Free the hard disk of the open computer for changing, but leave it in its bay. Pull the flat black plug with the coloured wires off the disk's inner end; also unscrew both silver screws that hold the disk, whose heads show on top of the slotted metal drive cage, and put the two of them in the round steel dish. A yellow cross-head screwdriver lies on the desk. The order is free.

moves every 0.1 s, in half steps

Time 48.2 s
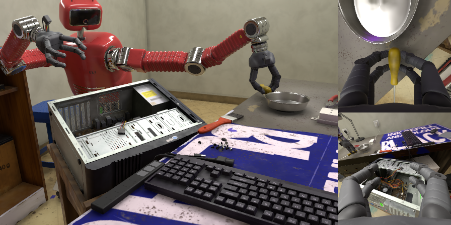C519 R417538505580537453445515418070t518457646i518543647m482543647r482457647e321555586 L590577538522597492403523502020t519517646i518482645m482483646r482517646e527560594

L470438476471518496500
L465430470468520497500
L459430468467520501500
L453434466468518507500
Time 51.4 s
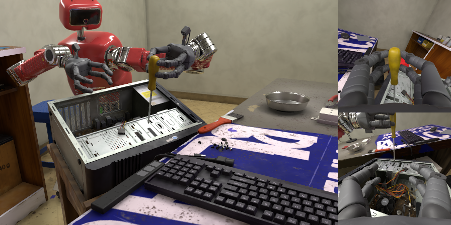C519 R438560504577531444438513423070t518457646i518543647m482543647r482457647e332568585 L488541463436512424424474560020t519517645i518482645m482483646r482517646e524559586

L497520508
hold
hold
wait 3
R502494504
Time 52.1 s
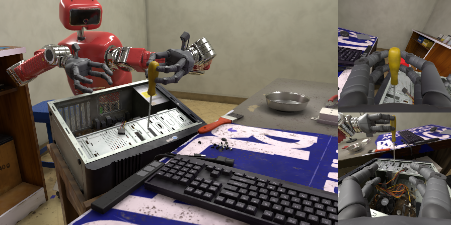C519 R438560504577531444438513423070t518457646i518543647m482543647r482457647e332568585 L488544464436512424424474560020t519517645i518482645m482483646r482517646e524560587

hold
hold
hold
L500502503498500499500
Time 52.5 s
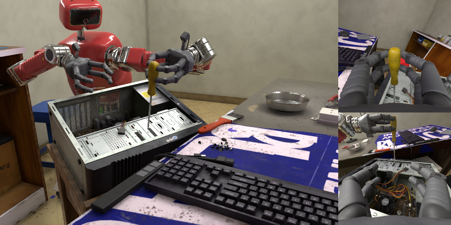C519 R438560504577531444438513423070t518457646i518543647m482543647r482457647e332567585 L488544464436512424424474560020t519517645i518482645m482483646r482517646e524560587

L499508504497500498500
hold
L500500503498500499500
hold
hold
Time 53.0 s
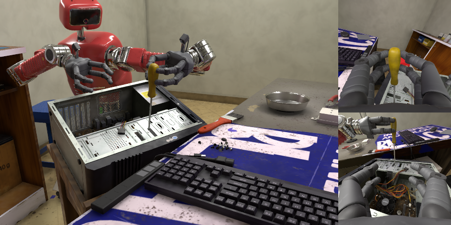C519 R438560504577531444438513423070t518457646i518543647m482543647r482457647e332567585 L488546464436512424424476560020t519517645i518482645m482483646r482517646e525561588

L502498501
L500500503
L500502503
L500502503
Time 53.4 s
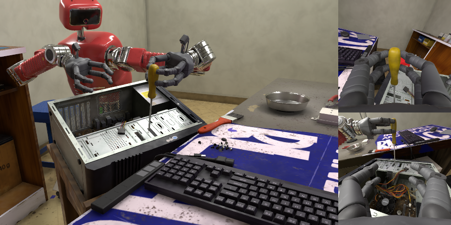C519 R438560504577531444438513423070t518457646i518543647m482543647r482457647e332567585 L488547464436512424424476560020t519517645i518482645m482483646r482517646e525561588

L500502503
L499502504
L499504504
hold
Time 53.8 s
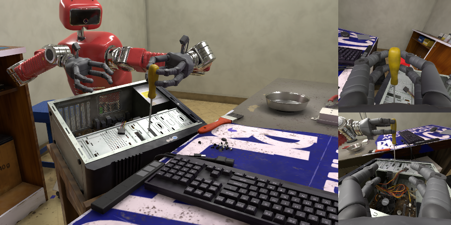C519 R438560504577531444438513423070t518457646i518543647m482543647r482457647e332567585 L488547464436512424424476560020t519517645i518482645m482483646r482517646e525562588

hold
L500506503504494498500t499474487i501537479m501538477r501463478
L499508504503488495500
L497508505503482495500i501537479m501538477r501463478
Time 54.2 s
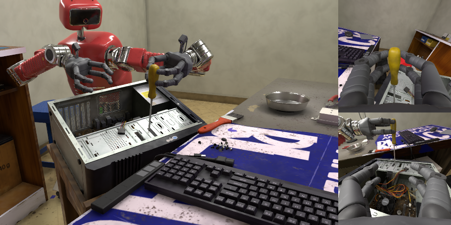C519 R438560504577531444438513423070t518457646i518543647m482543647r482457647e332567585 L488547464441513420420477556020t519517646i518482645m482483646r482517646e525562589

L497508505505478493500i501537479m501538477r501463478
L495508504506474492500i501537479m501538477r501463478
L497508505506470492500i501537479m501538477r501463478
L495508504506470492500i501537479m501538477r501463478
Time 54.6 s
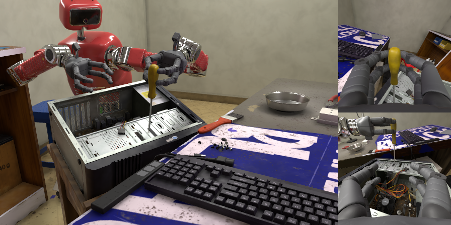C519 R438560504577531444438513423070t518457646i518543647m482543647r482457647e332567585 L487546465457517411410480539020t519517646i518482645m482483646r482517646e527564592

L495508504507470490500i501537479m501538477r501463478
L496508502507468490500i501537479m501538477r501463478
L496508502507466490500i501537479m501538477r501463478
L496508502506466492500i501537479m501538477r501463478
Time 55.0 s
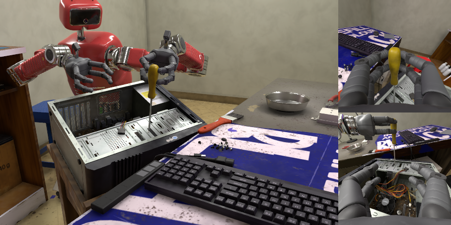C519 R438560504577531444438513423070t518457646i518543647m482543647r482457647e332567585 L487546465479522405403485518020t519517646i518482645m482483646r482517646e527563592

L496508502506466492500i501537479m501538477r501463478
L496508502506468492500i501537479m501538477r501463478
L496508502507466490500i501537479m501538477r501463478
L497508500507466490500i501537479m501538477r501463478
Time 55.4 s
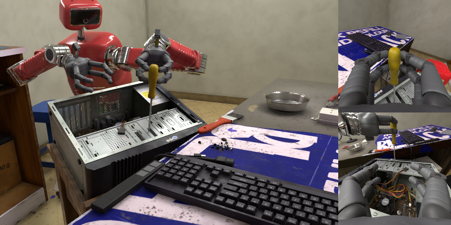C519 R438560504577531444438513423070t518457646i518543647m482543647r482457647e332567585 L487546465502525403401491495020t519517646i518482645m482483646r482517646e525561589

L497508500506468492500i501537479m501538477r501463478
L497506500505472493500i501537479m501538477r501463478
L497506500505476493500i501537479m501538477r501463478
L499506502503484495500i501537479m501538477r501463478
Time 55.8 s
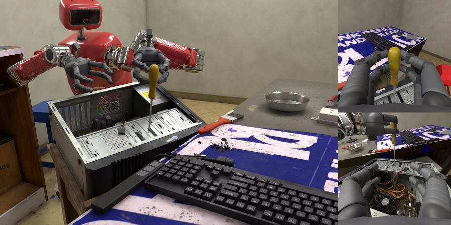C519 R438560504577531444438513423070t518457646i518543647m482543647r482457647e332567585 L487546464521527406403496477020t519517646i518482645m482483646r482517646e522557583

Li501537479m501538477r501463478
Li501537479m501538477r501463478
L499506502i501537479m501538477r501463478
Li501537479m501538477r501463478
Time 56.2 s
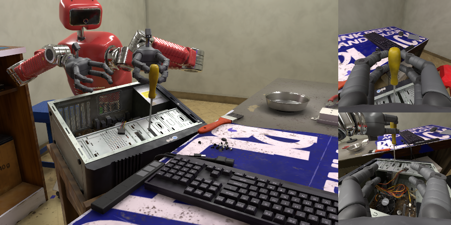C519 R438560504577531444438513423070t518457646i518543647m482543647r482457647e332567585 L487546465522527406403496476020t519517646i518482645m482483646r482517646e521556582

L500500500i501537479m501538477r501463478
L501494498502504501500i501537479m501538477r501463478
L506492499500528507500i501537479m501538477r501463478
L509494501495554514500i501537479m501538477r501463478
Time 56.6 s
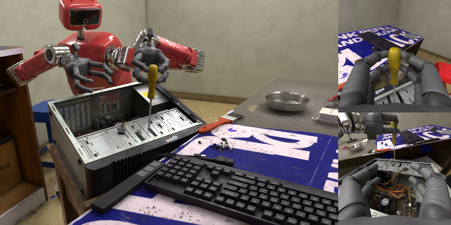C519 R438560504577531444438513423070t518457646i518543647m482543647r482457647e332567585 L487546464510528404401493488020t518517646i518482645m482483646r482517646e522557583

L514494505493556517500i501537479m501538477r501463478
L508494503492546514500i501537479m501538477r501463478
L504494501493540510500i501537479m501538477r501463478
L507496500493536510500i501537479m501538477r501463478
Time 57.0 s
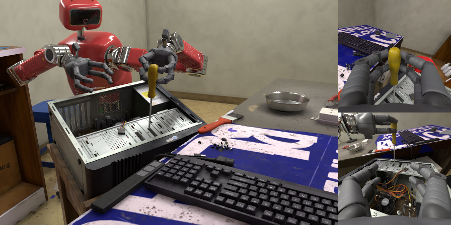C519 R438560504577531444438513423070t518457646i518543647m482543647r482457647e332567585 L487546464476523406403484521020t518517646i518482645m482483646r482517646e526563591

L509496501495534511500i501537479m501538477r501463478
L504496501496536509500i501537479m501538477r501463478
L506498499496536509500i501537479m501538477r501463478
L504498501496536509500i501537479m501538477r501463478
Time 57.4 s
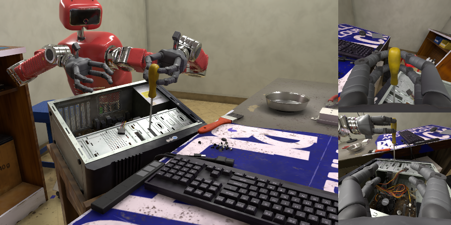C519 R438560504577531444438513423070t518457646i518543647m482543647r482457647e332567585 L488546464453518414413479544020t518517646i518482645m482483646r482517646e526564591

Re500500500 L503498500494532508500i501537479m501538477r501463478e491500481
L502498501494530508500i501537479m501538477r501463478
L502496501495524507500i501537479m501538477r501463478
L502498501498514503500i501537479m501538477r501463478
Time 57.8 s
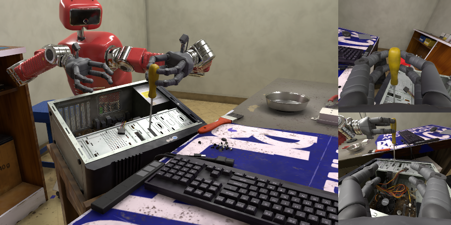C519 R438560504577531444438513423070t518457646i518543647m482543647r482457647e332567585 L488546464437513424423476560020t518517646i518482645m482483646r482517646e525563588

L499496502499504502500i501537479m501538477r501463478
L500496503i501537479m501538477r501463478
Li501537479m501538477r501463478
Li501537479m501538477r501463478
Li501537479m501538477r501463478
Li501537479m501538477r501463478
Li501537479m501538477r501463478
Li501537479m501538477r501463478
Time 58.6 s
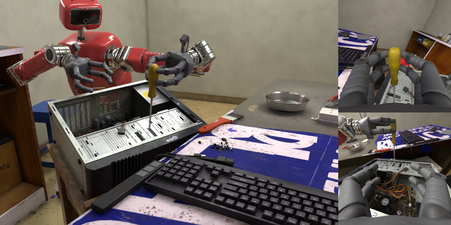C519 R438560504577531444438513423070t518457646i518543647m482543647r482457647e332567585 L488546464436512424424476560020t518517646i518482645m482483646r482517646e525562588

Li501537479m501538477r501463478
Li501537479m501538477r501463478
Li501537479m501538477r501463478
L498496503i501537479m501538477r501463478
Li501537479m501538477r501463478
Li501537479m501538477r501463478
Li501537479m501538477r501463478
Li501537479m501538477r501463478
Li501537479m501538477r501463478
Li501537479m501538477r501463478
Li501537479m501538477r501463478
L500498503i501537479m501538477r501463478
Li501537479m501538477r501463478
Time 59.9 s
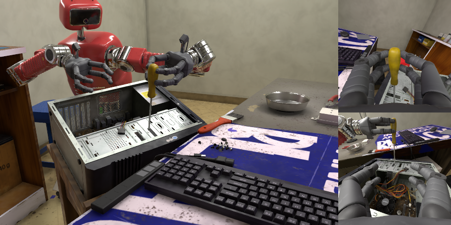C519 R438560504577531444438513423070t518457646i518543647m482543647r482457647e332567585 L487546464436512424424476560020t518517646i518482645m482483646r482517646e525562588

L499500502i501537479m501538477r501463478
L498500503i501537479m501538477r501463478
L498500503i501537479m501538477r501463478
L500500503i501537479m501538477r501463478
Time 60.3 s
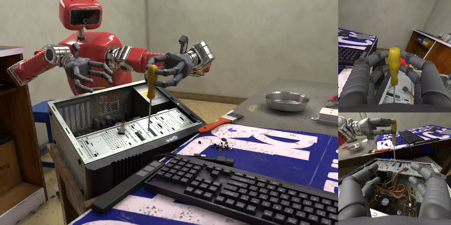C519 R438560504577531444438513423070t518457646i518543647m482543647r482457647e332567585 L487547464436512424424476560020t518517646i518482645m482483646r482517646e525563588

L500502503i501537479m501538477r501463478
Li501537479m501538477r501463478
L500504503i501537479m501538477r501463478
L500504503500500500500i501537479m501538477r501463478
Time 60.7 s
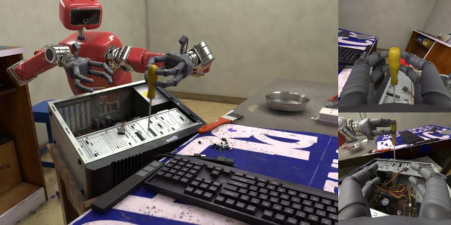C519 R438560504577531444438513423070t518457646i518543647m482543647r482457647e332567585 L487547465436512424424476560020t518517646i518482645m482483646r482517646e525563588

Li501537479m501538477r501463478
Li501537479m501538477r501463479
Li501537479m501538477r501463479
L499504502501498498500i501537479m501538477r501463479
L499504502502492497500i501537479m501538477r501463478
